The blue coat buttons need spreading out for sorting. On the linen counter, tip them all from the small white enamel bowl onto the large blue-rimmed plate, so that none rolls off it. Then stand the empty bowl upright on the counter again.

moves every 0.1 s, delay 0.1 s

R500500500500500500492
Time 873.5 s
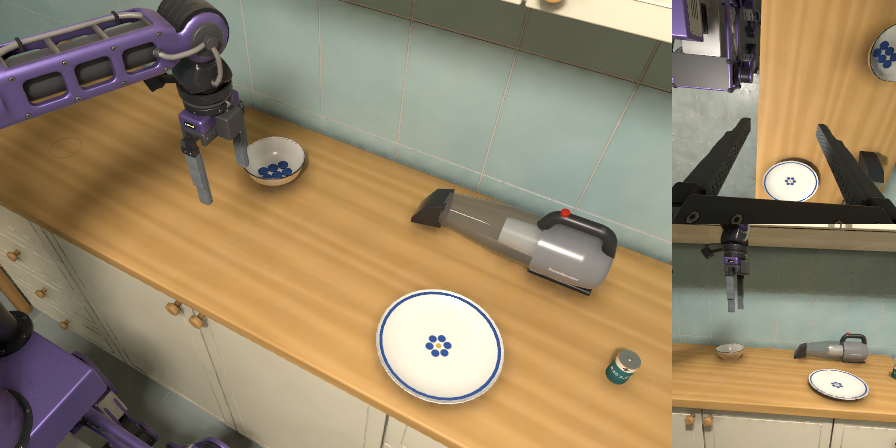C549 R458645400500600500549500587080e388586345

R500502504500499499500
R499506511501498498484
R498513521502497497500
R497519531504495495492
R497524540505493494500
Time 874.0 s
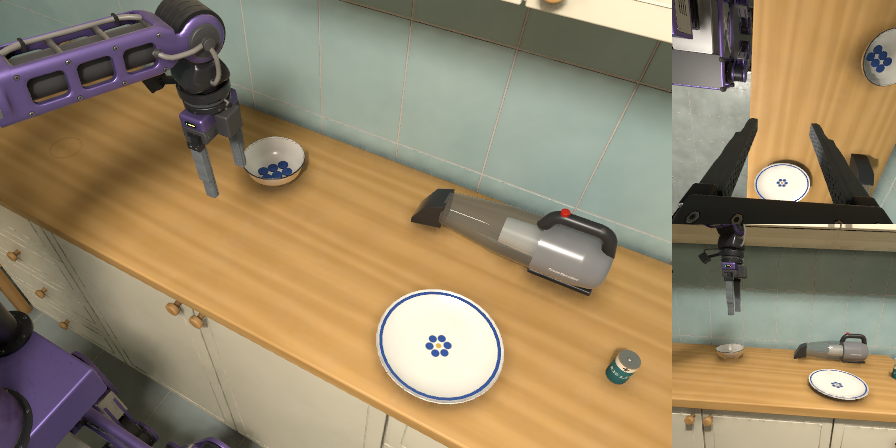C549 R457649406504600502546496589056e388586346

R496527544505492493491
R497529545505492493500
R497529545506492492492
R499531544506492492500
R500532542505491492500
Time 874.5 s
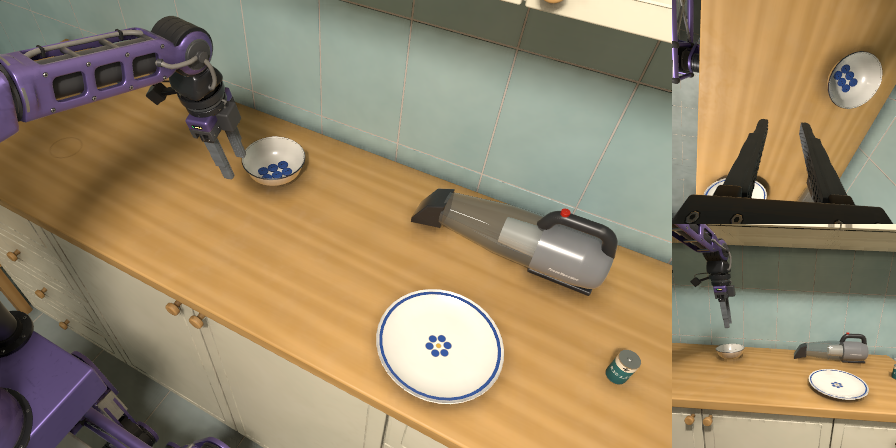C549 R456665430515598513531482593038e390589353

R502534541506491493500
R503536540506492493500
R505536535506493493500
R506536530505493493500
R507530520504494494500
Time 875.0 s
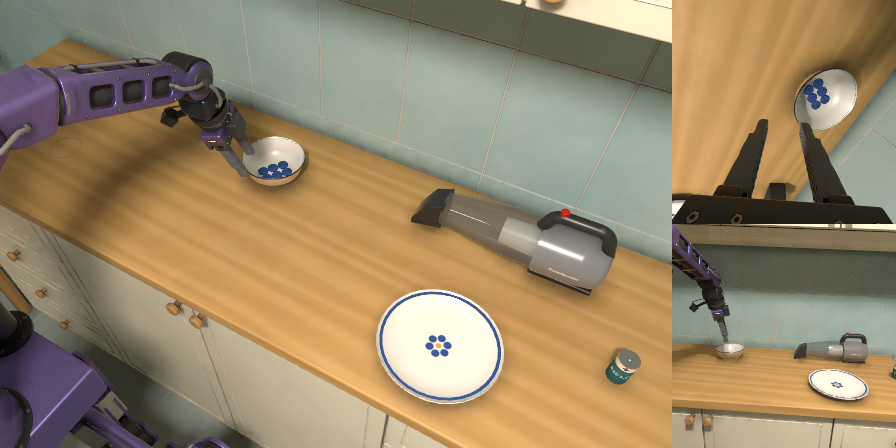C549 R457684451525593525514471595038e395595363

R506522513503496496500
R504511506502498498500
R502504502501499499500
hold
hold
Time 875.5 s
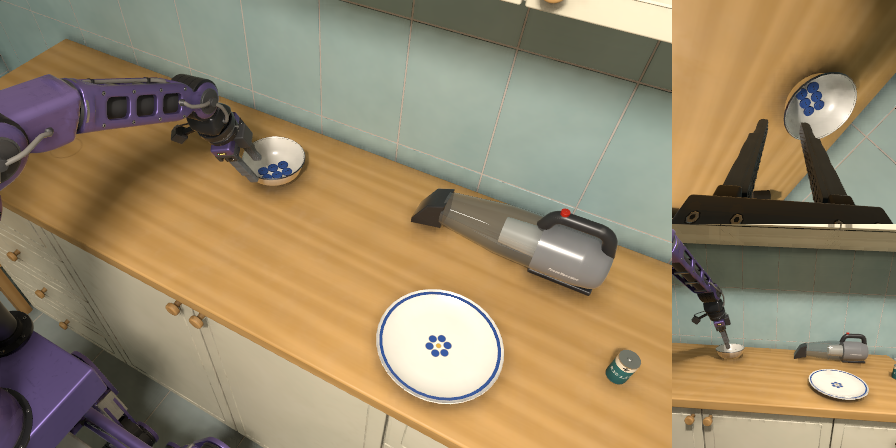C549 R459692456528591530507467594038e398598368

R501502500
R504509503
R507517507
R509524511
R510528511
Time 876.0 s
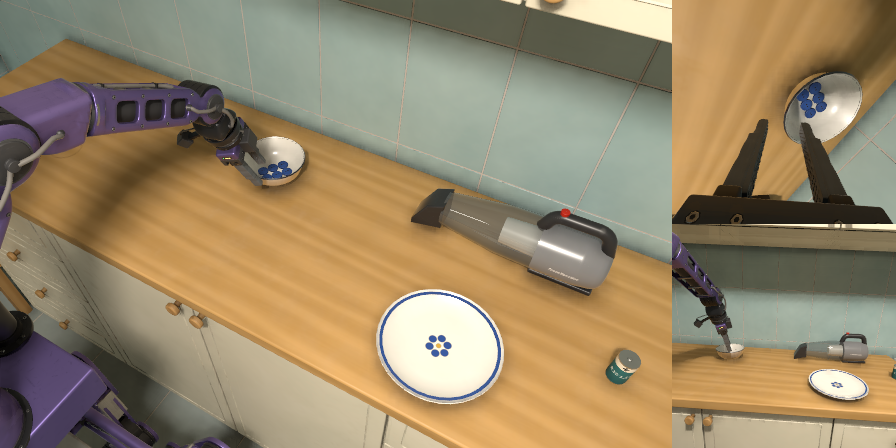C549 R461697458528591530507467594038e399601370

R509525509
R507519507
R504512505
R502508503
R501503501
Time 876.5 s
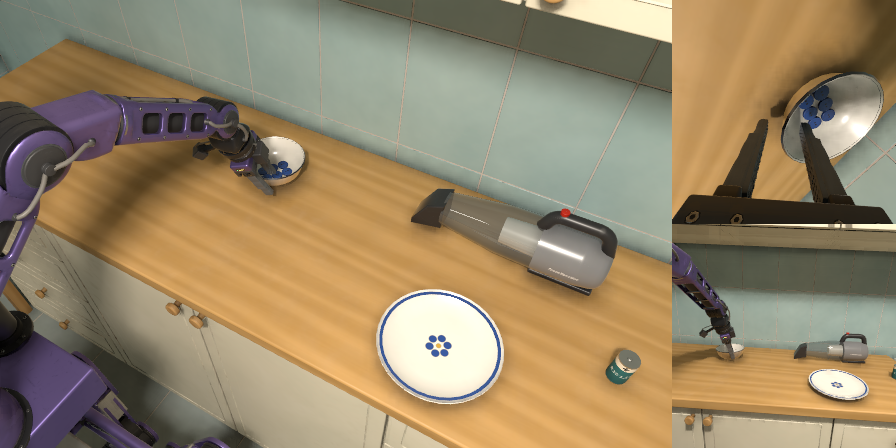C549 R465707462528591530507467594038e404608376

hold
R500500500
R499500500500500500462
hold
R500500500
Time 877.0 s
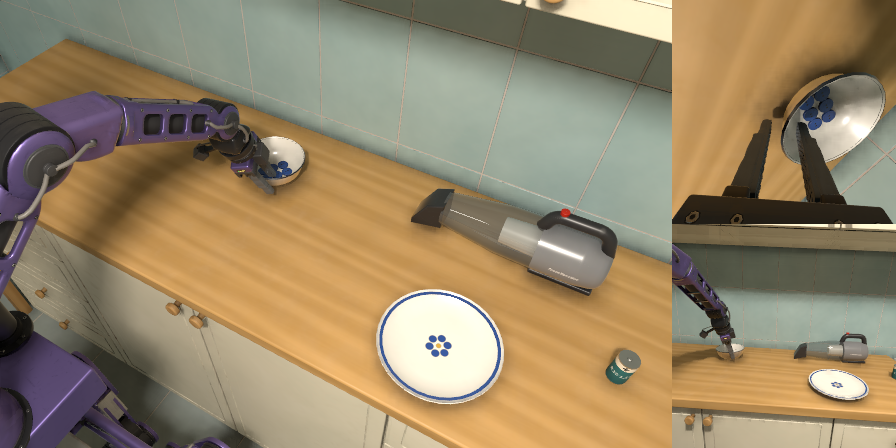C549 R465708462528591530507467594022e404608377

hold
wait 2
R500498500
R500494500
R501486499
R502477497
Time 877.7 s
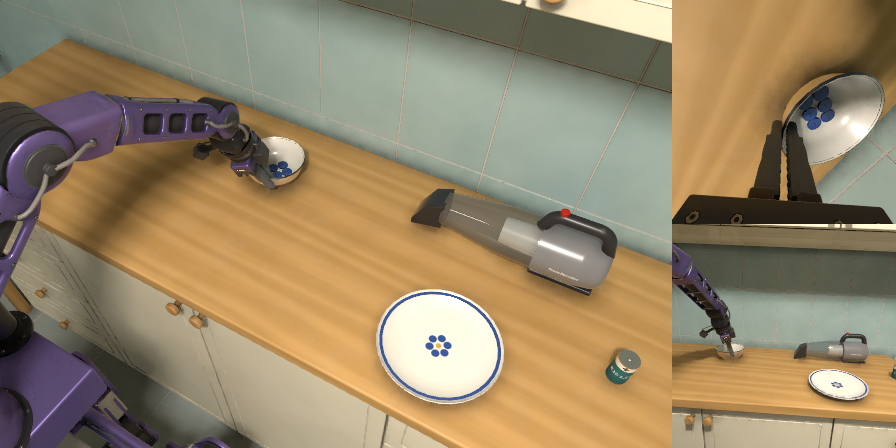C549 R465707462528591530507467594005e404608376

R504475495
R504480494
R504488495
hold
hold
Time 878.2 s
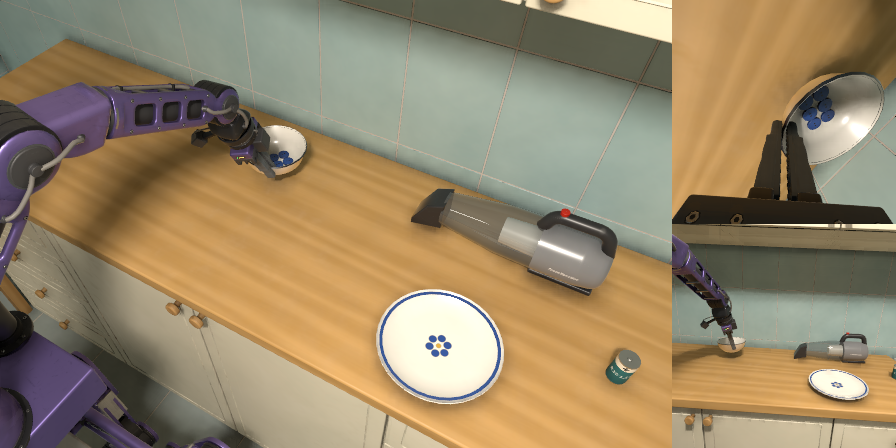C549 R466697459528591530507467594005e403604372

hold
R505499492
R512498481501500500500
R521497468
R526497459
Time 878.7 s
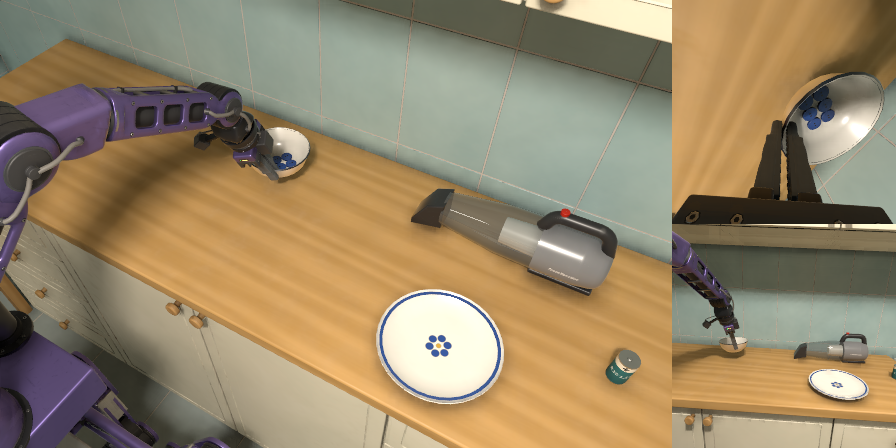C549 R469696455528591530507467594005e404603370

R529498454
R530498452
R530499452
R530500452
R529499453
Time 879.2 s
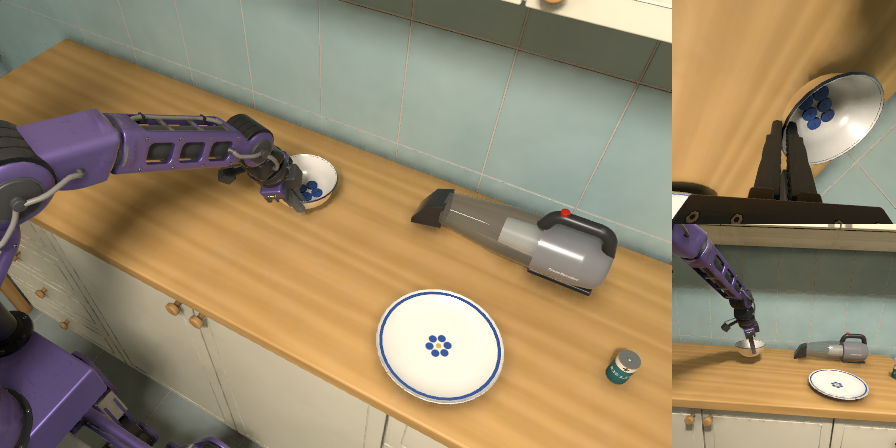C549 R484696431528591530507466594005e410599356

R530499452
R530500452
R530500452
R530500452
R530500453
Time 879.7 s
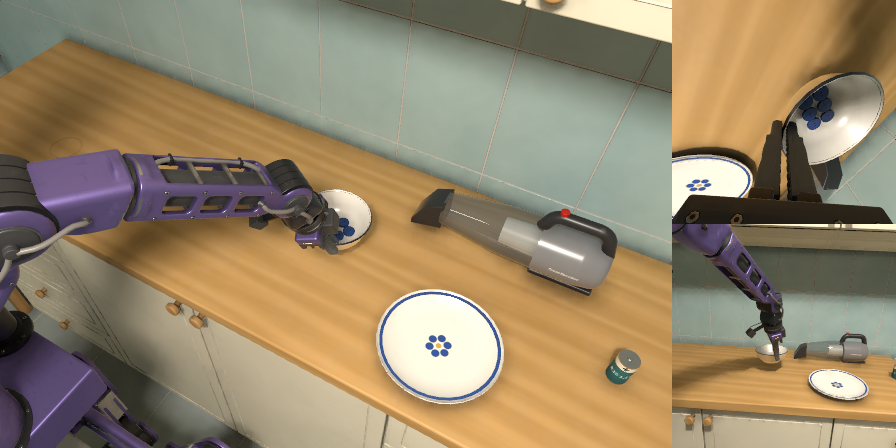C549 R501695405528591530507466594005e416599342

R530500454
R530499452
R530499452
R530499452500500499500
R530497452497500499500
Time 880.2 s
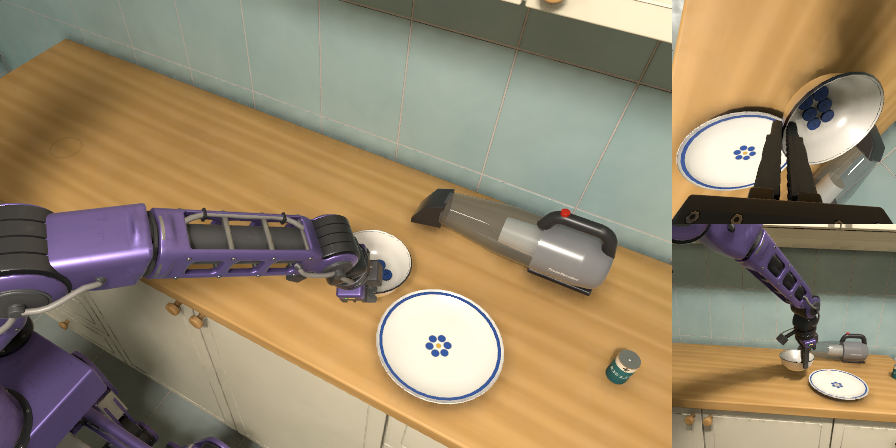C549 R517695379528591530507466594005e423604329

R531494451493500498500
R531494452489500497500
R531493451486501497500
R529492455483501496500
R526490460481500496500
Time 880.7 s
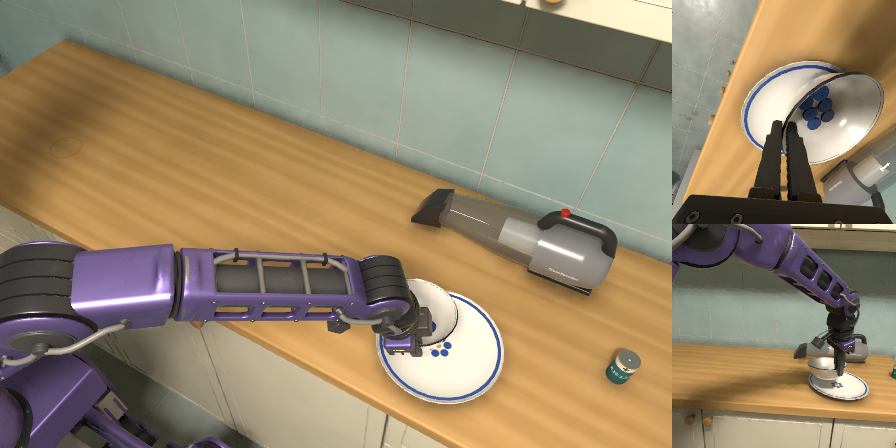C549 R533693353531594516506481598005e430611325

R522489468481500496500
R519489474481500496500
R515489481480500496500
R512489488480501496500
R508490495481501496500
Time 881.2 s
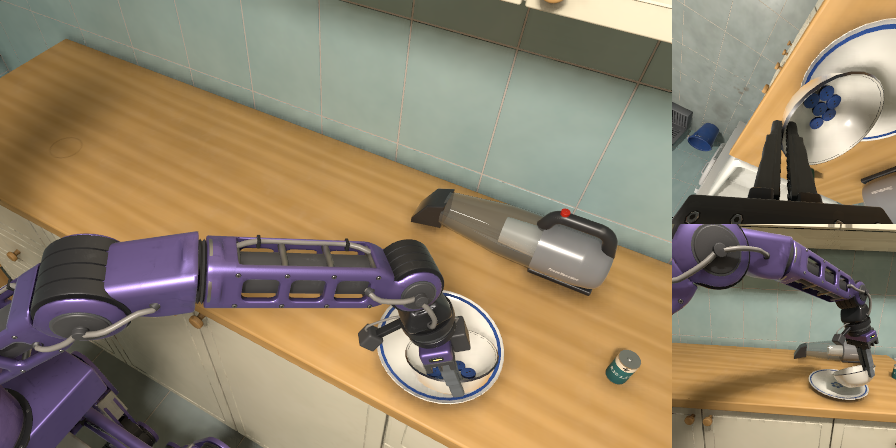C549 R545688336537591483506516599005e435617333

R505490501481500496500
R501491507481500496500
R499493512481500496500
R497494515481500496500
R497494516481500496500
